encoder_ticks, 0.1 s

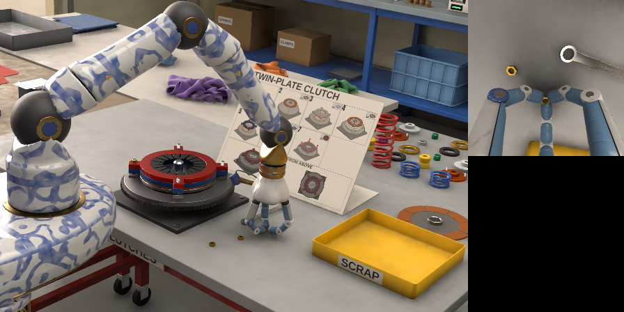R joints 19 55 -8 90 12 37 -19, 524 -207 7, -1 1 -100, 97 -24 -1, 8, tips 0 -13 132, 10 5 132, -10 7 131. Torso joints 594. Base. Camera -721 -1141 822, 71 60 -37, 66 -75 6
2259,2669,1955,3077,2184,2465,1828,8,0,-13,132,10,5,132,-10,7,131,594,0,0,2048

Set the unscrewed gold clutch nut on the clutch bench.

2259,2668,1956,3078,2183,2464,1826,0,1,-8,129,2,3,128,-3,2,127,594,0,0,2048
